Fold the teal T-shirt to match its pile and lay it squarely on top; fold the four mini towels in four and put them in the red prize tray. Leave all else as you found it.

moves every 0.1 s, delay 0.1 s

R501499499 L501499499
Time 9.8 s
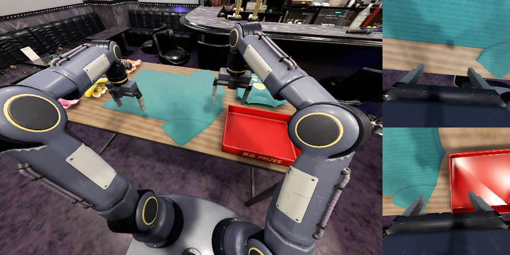C549 R538586360500600500597500475110e562545287 L430598363500600500597500475110e429536284

R501500499
hold
Re501497500 Le500497501
L500500499
Re502492499 Le500493501
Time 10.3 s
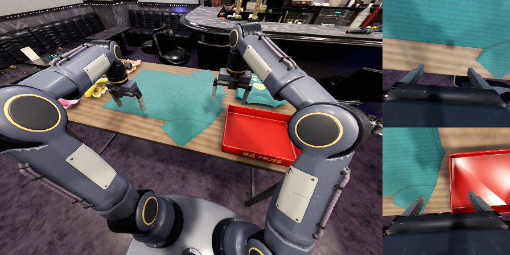C549 R538587360500600500597500475110e562545287 L430598363500600500597500475110e429536284

Re502491499 Le500492501
Re503489499 Le500489501
Re503490499 Le500490501
R500500499e502488499 Le500488502
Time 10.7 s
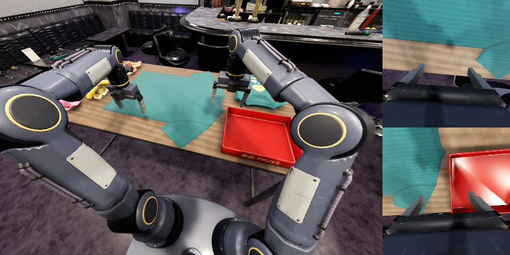C549 R538590360500600500597500475110e562544286 L430602363500600500597500475110e429536285

Re502486499 Le500487502
Re503485500 Le500486503
Re503484500 Le499485503
Re503483500 Le499484504
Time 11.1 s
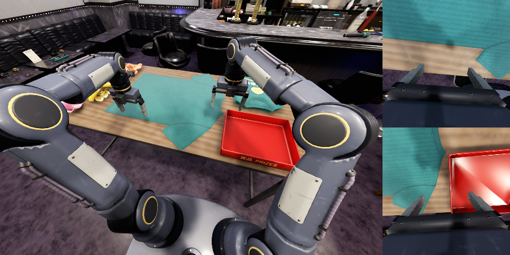C549 R538595360500600500597500475110e563544286 L430607363500600500597500475110e429537285

Re503482500 Le500482504
Re503481501 Le500481505
Re503481501 Le500481505
Re502480502 Le500481506
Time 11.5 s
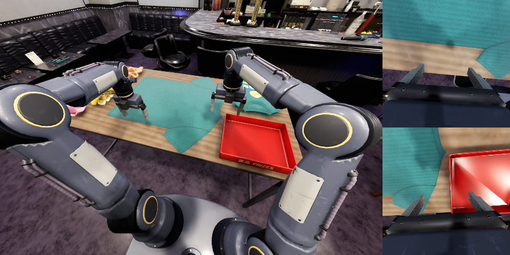C549 R538603360500600500597500475110e565544286 L430615363500600500597500475110e429537287

Re502480502 Le500481507
Re502480503 Le500480507
Re502481503 Le500481508
Re501481504 Le500481508
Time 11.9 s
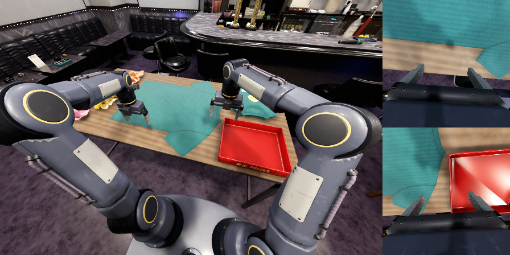C549 R538612360500600500597500475110e565545287 L430624363500600500597500475110e429538289

Re501481504 Le499481509
Re501482505 Le499482509
Re501482505 Le500482510
Re501482505 Le500482510
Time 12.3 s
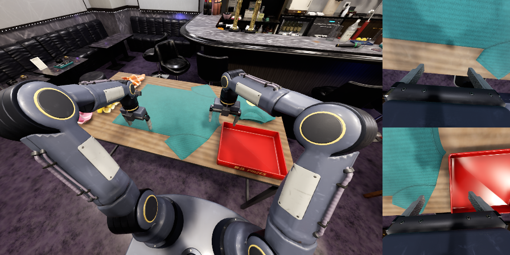C549 R538621360500600500597500475110e566546288 L430633363500600500597500475110e428539292

Re501483506 Le500483511
Re500483506 Le500483511
Re500483506 Le500483512
Re500483507 Le499484512
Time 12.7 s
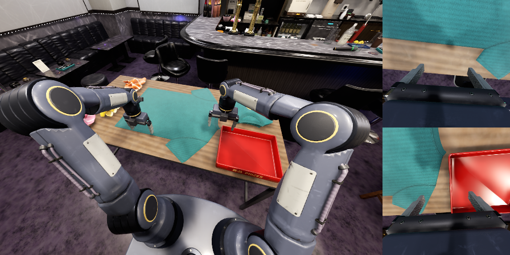C549 R538631360500600500597500475110e566547291 L430643363500600500597500475110e428540298

Re500484507 Le499484512
Re499484507 Le500484513
Re499484507 Le500485513
Re499485508 Le499486513
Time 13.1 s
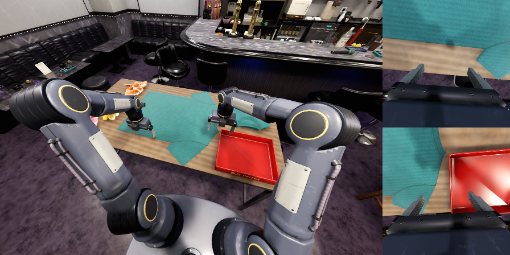C549 R538639360500600500597500476110e566550293 L430651363500600500597500475110e428543301

Re500485508 Le499486513
Re499486508 Le500487513
Re499486508 Le500487513
Re499487508 Le500488513
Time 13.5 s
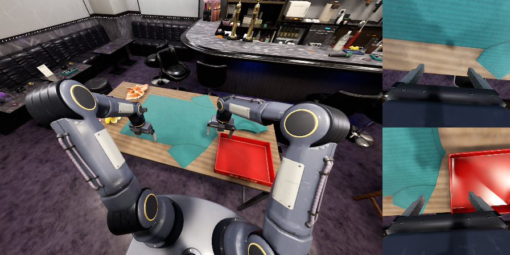C549 R538648360500600500597500475110e566553296 L430660363500600500597500475110e428546306

Re499487508 Le500488513
Re499487509 Le500489513
Re499489508 Le499490512
Re499491507 Le500492510
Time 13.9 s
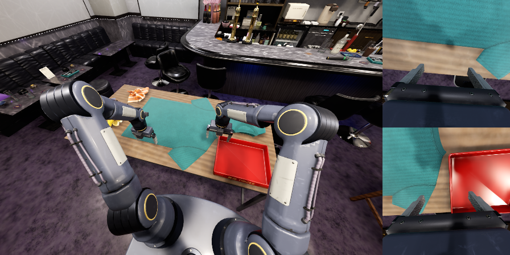C549 R538657359500600500597500475110e565556299 L430668363500600500597500475110e428550311

Re499493505 L501498499e500494508
R501498499e499493505 Le500494507
Re500494504 Le500495507
hold
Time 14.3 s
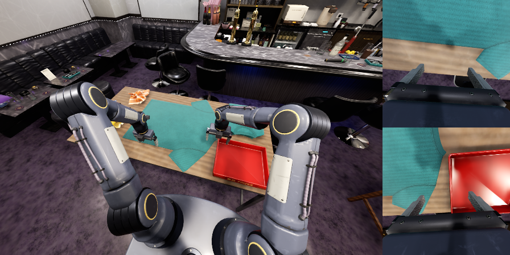C549 R538663360500600500597500475110e565558301 L430674363500600500597500475110e428553315

Re500497503 Le500497505
R500498498
Re499496502 Le500497504
hold
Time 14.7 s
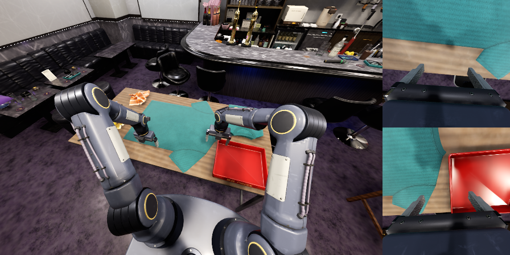C549 R538665359500600500597500475110e564559302 L430677363500600500597500475110e428555317

hold
hold
hold
R504499495500503500500 L503498499500497500500
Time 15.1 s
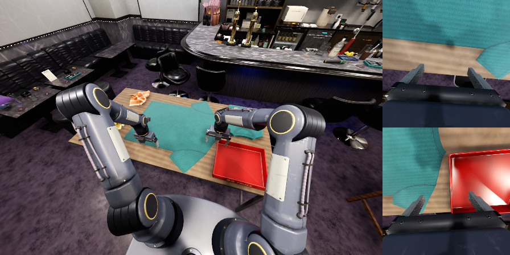C549 R538666359500600500597500475110e564560303 L430678363500600500597500475110e428555317

R508500490500507500493 L506498499500493500493
R512500484500512500500 L510498498500488500500
R515500479500515500488 L513498498500485500488
R515501477500517500500 L515498498500483500500
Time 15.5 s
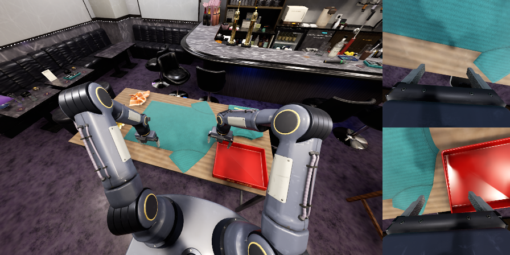C549 R541666355500600500593500464110e565558301 L433678362500600500599500487099e429554317

R516501477500517500485 L514498498500483500496
R516501477500517500500 L514498498500483500500
R517501477500517500495 L514498499500483500495
R516501477500517500500 L515498499501483500500
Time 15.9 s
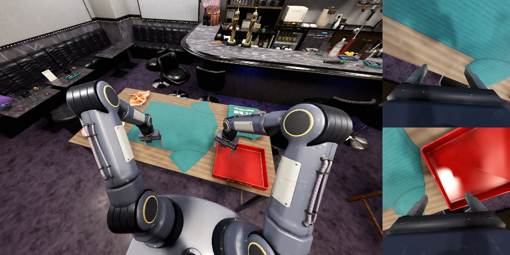C549 R548667346500600500582500443089e567553296 L438677362500600500599500511089e434553319

R516501478500517500496 L514498499501483500496
R516501477500517500500 L514498498500483500500
R516501477500517500495 L513499498500483500495
R516501477500517500500 L514499498500483500500
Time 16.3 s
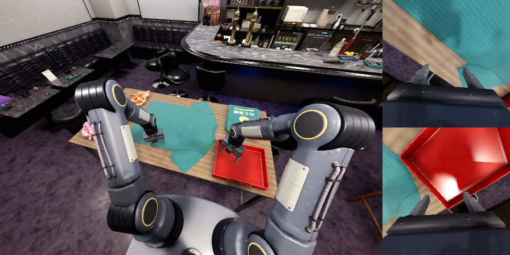C549 R554668337500600500566500425080e568549291 L444677362500600500594500535080e439552319

R516501478500517500495 L514498499500484500495
R516501477500517500500 L514498499500484500500
R516501477500517500496 L514498499500483500496
R515501477500517500500 L513498498500483500500
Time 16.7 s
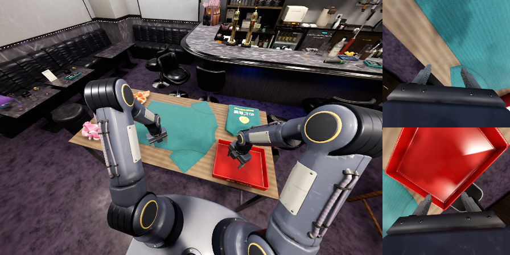C549 R560669328500600500546500411071e569545286 L449677362500600500583500556071e445552320

R515501477500516500495 L513498499500483500495
R516501477500517500500 L513499499500483500500
R516502478500517500495 L514499499500483500495
R516502478500517500500 L514498498500484500500
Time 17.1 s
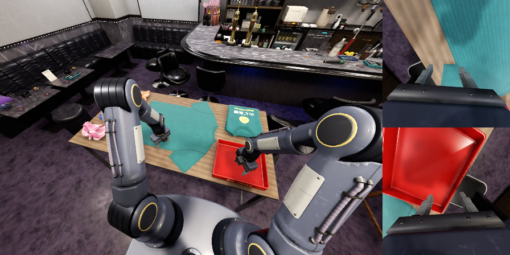C549 R567669320500600500523500403061e571543281 L454676362500600500567500574061e451551320

R516501477500517500496 L514498498500483500496
R516501477500517500500 L513499498500483500500
R515501477500516500495 L513499499501483500495
R515501478500516500500 L513499499501483500500
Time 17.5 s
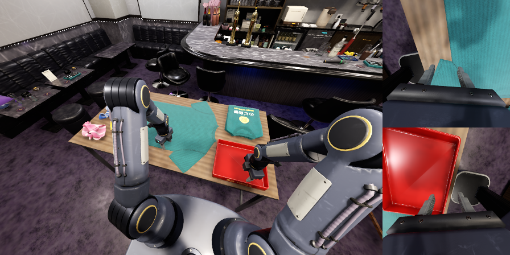C549 R573670311499600500499500400052e572541277 L460676362500600500547500588052e457551320

R515501478500517500500 L514498499500484500500
R512501482500514500500 L511499499500487500500
R509501487500510499500 L508499499500491500500
R505500492 L503499499500494500500
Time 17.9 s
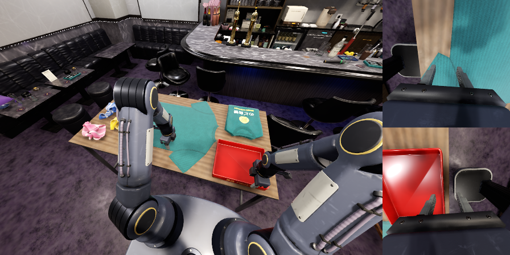C549 R578671303499600501478501402052e574540274 L465676362500600500528500596052e463551320

R501499497500502500497 L501499499500498500497
R500499499500500500497 L500499499500500500497
L500499499500501500497
hold
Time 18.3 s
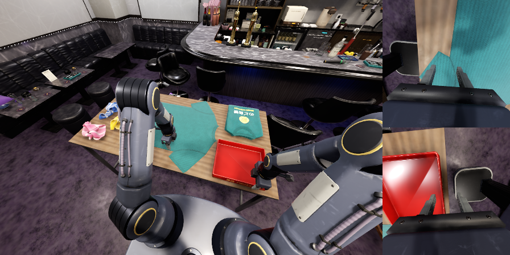C549 R579671302500600500475500403052e574539273 L466676362500600500524500597049e464551319

hold
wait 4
L499499498
R500499498
hold
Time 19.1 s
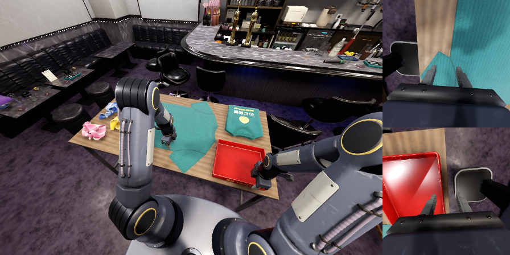C549 R579671302500600500475500403049e574539273 L465676361500600500525500597049e464551319

hold
hold
B500502500
B501509500
B502519500
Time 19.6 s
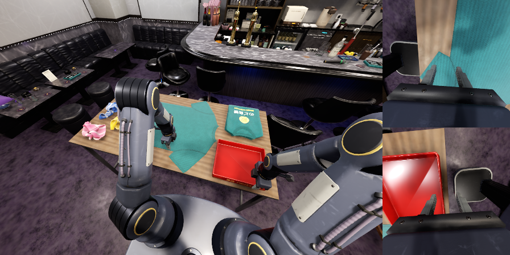C549 R579671302500600501475500403049e574539273 L465676361500600500525500597049e464551319

B503531500
B503540500
B504549500
B505556500
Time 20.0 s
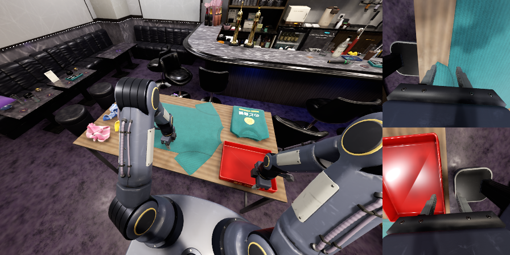C549 R579671302500600501475500403049e576539272 L465676361500600500525500597049e466551319

B506563500
B506567500
B506570500
B506573500
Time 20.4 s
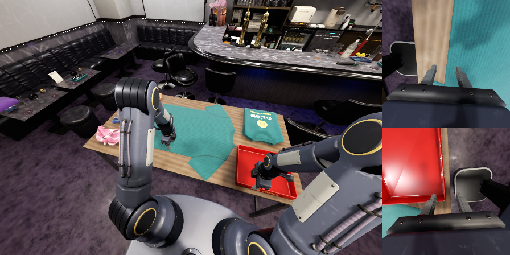C549 R579671302500600501475500403049e577539272 L465676361500600500525500597049e467551318

B506571500
B506570501
R500500499 B506568500
B506564500
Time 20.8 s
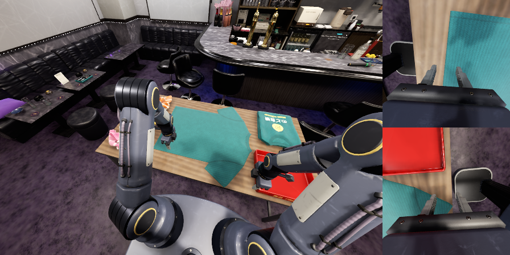C549 R579671302500600500475500403049e578539272 L465676361500600500525500597049e467551318

B505557500
B504549501
B503541500
B503531500
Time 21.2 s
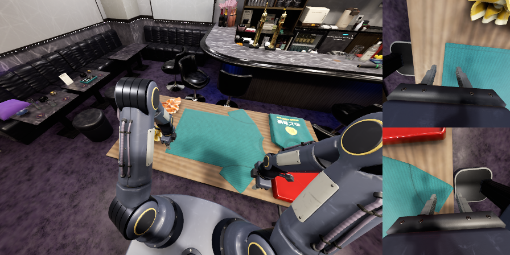C549 R580671302500600500475500403049e577539272 L466676361500600500525500597049e467551318

B502520500
B501510500
hold
hold
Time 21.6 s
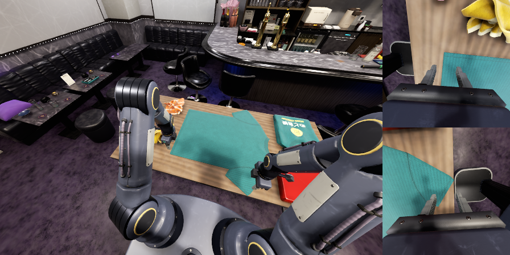C549 R580671301500600500475500403049e575539273 L466676361500600500525500597049e465551319

hold
hold
R499506500500499500500 L499506501
R500515500500497500500 L500512502
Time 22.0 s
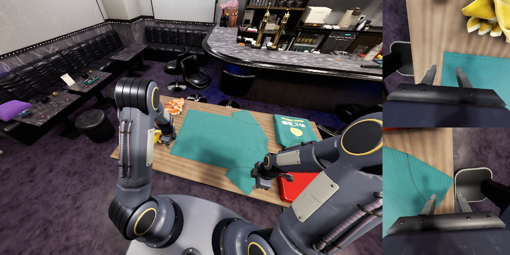C549 R579671302500600501476501403049e574539273 L465676361500600500525500597049e464551319

R500525500500495500500 L500521504
R500531501500494500500 L500526506
R500535501500494500500 L499530506500501500500
R501535501500494500500 L500530507
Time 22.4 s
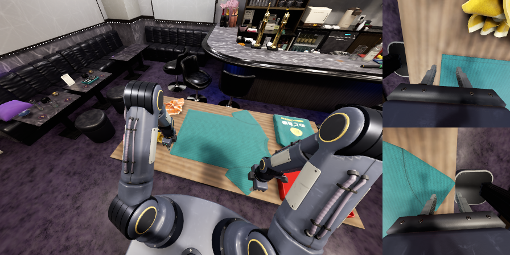C549 R579682302500600500482500402049e576546283 L465685364500600500525500597049e465556325

R500536500500493500500 L500530506
R500535500500493500500 L500529506
R500528500501494500500 L499524504
R500520500501496500500 L500517503
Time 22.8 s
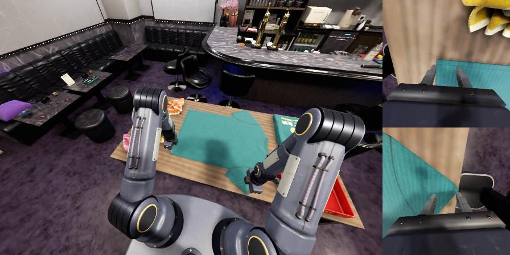C549 R580696303500600500492500400049e579558297 L465697366500600500526500597049e466566332

R500510499 L500508501
R500503499 L500502500
hold
hold
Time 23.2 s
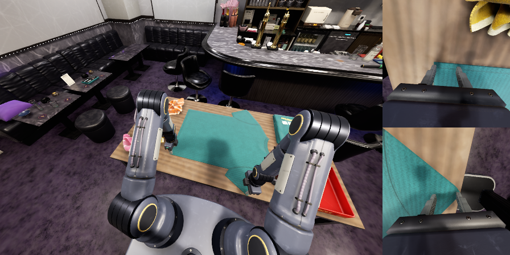C549 R580700303500600500494500400049e580563301 L465701367500600500526500597049e466570335

hold
R500501499 L499500499
L500501499
R499502499 L500502499
R499502500 L500502499
R500502500 L499502499
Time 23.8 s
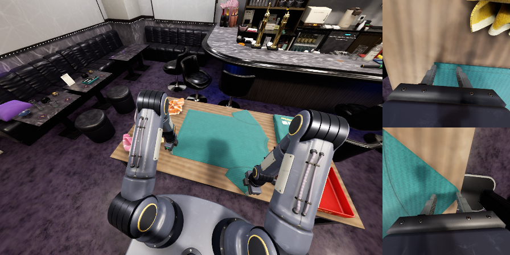C549 R580701303500600500494500400049e580564302 L465701367500600500526500597049e466571335

R500502499 L500502500
R500502499 L500502500
R500502499500500500495 L500502499500501500495
L499503499500501500492
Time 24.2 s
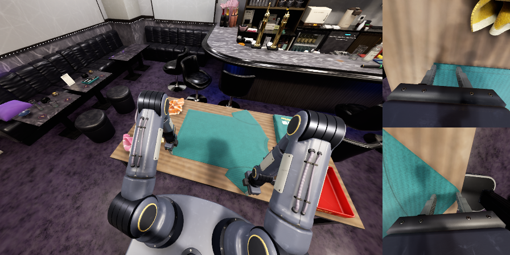C549 R580702303500600500494500400049e580565303 L465702367500600500526500597049e466572336

R500502499500500500492
L500503499
R499502500500500500503
R499502499 L500502498500499500503
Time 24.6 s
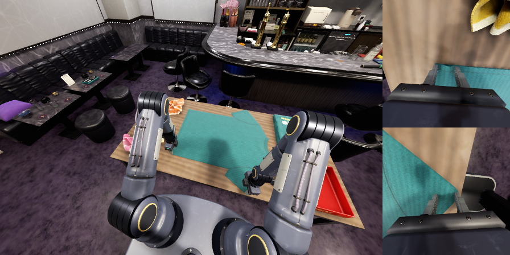C549 R580703303500600500494500400041e580566303 L465703367500600500527500596041e466572336

R500502500500500500494 L500502499500500500494
R500502501 L500502500
R500501502500500500490 L500502501499500500490
R500501502 L501502502
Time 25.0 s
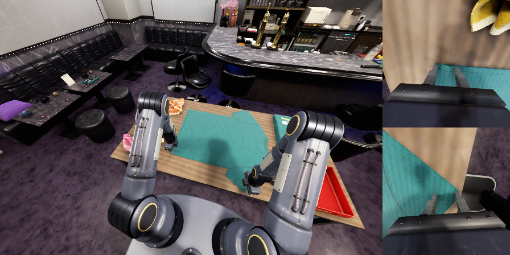C549 R580703303500600500494500400044e580566303 L465703368500600501527499596039e466572337

R500501503500500500490 L501502502499500500490
R500501503500500500490 L501502502500500500490
R500502503500500500490 L500501501500500500496
R500501503501500499490 L500502502
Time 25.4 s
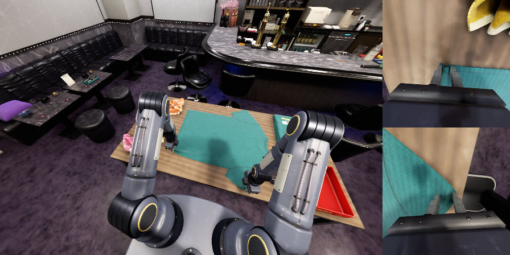C549 R580703304500600500494500400034e580566303 L466703369500600500527500596021e466573337

R500501504501500499490 L500502502499500500493
R500502504500500500490 L501501503
R500501503500500500490 L501502502500500500496
R500501503500500500490 L501502502
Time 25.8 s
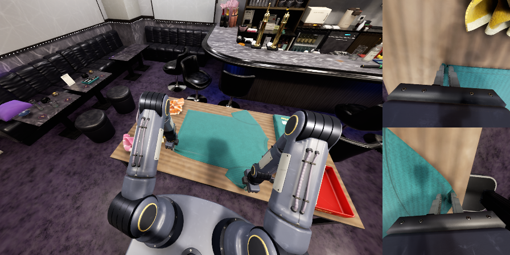C549 R580703306500600500494500400024e579566304 L466703370500600500526500596011e467573337

R500502503500500500490 L500502502
R500501504501500500490 L501502503
R501501503501500500493 L501501503
R501502503500500500493 L501501503
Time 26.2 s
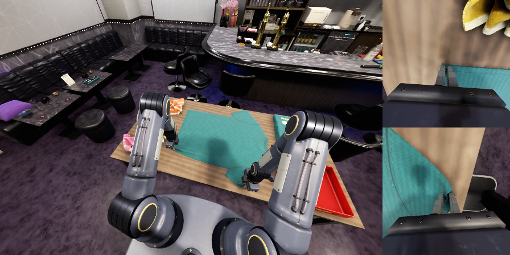C549 R580703307500600500494500400014e579566304 L466703371500600500526500596006e467574337

R501501503500500500493 L501502503
R500501502
R500502501500500500495
hold
